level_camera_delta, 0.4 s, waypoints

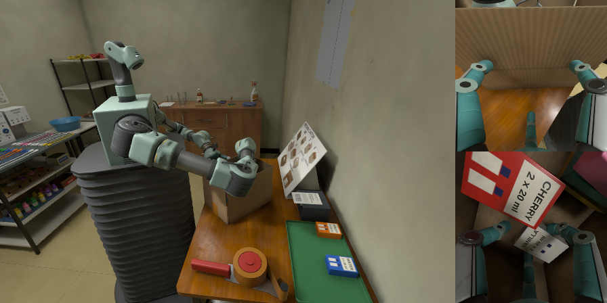R 68 628 842, 0 100 0, -59 0 81, 64, tips 0 -46 147, 32 19 146, -34 13 148. L -47 561 905, 47 53 -71, -57 -43 -70, 135, tips 0 75 147, 66 -38 146, -65 -38 147. Base. Camera 662, -1 44 90, 100 3 0

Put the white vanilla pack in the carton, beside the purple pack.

R500492500500500500517t500494500i509506500m492508499 L500500500500500500501t500500500i500499500m500500500 B500500500
